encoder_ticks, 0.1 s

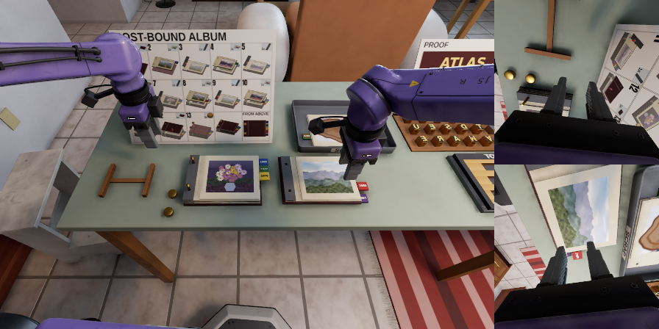R joints 144 31 33 111 102 76 -67, 472 -209 87, 2 -12 -99, 100 8 1, 35. L joints 140 39 31 98 -31 -80 -31, 524 271 101, 1 0 -100, 100 7 1, 35. Torso joints 658. Base. Head 4 53. Camera 124 5 545, 60 4 -80, 7 -100 0
3681,2401,2423,3306,3208,2912,1280,35,3642,2492,2406,3159,1697,1134,1693,35,658,0,0,2048,2094,2654

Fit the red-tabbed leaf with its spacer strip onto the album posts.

3708,2473,2341,3324,3176,2894,1222,35,3643,2492,2406,3158,1698,1133,1692,35,657,0,0,2048,2095,2654
